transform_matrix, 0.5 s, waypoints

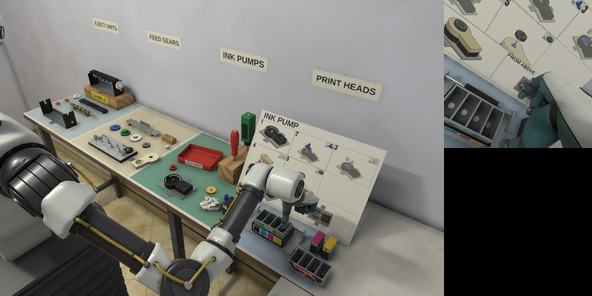R 510 -493 103, -1 2 -100, 100 -2 -1, 48, tips 15 4 125, 15 90 125, 6 44 74, -10 40 66, -21 39 59. Base. Camera -151 -775 803, 64 53 -55, 63 -78 -2
matrix: 0.024 1.000 -0.006 0.510 1.000 -0.024 0.018 -0.493 0.018 -0.007 -1.000 0.103; gripper: 0.048; thumb: 0.015 0.004 0.125; index: 0.015 0.090 0.125; middle: 0.006 0.044 0.074; ring: -0.010 0.040 0.066; little: -0.021 0.039 0.059
base: 0.000 0.000 0.000

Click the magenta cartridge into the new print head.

matrix: 0.024 1.000 -0.004 0.530 1.000 -0.024 0.002 -0.570 0.002 -0.004 -1.000 0.080; thumb: 0.014 0.004 0.124; index: 0.014 0.090 0.125; middle: 0.006 0.044 0.073; ring: -0.010 0.040 0.065
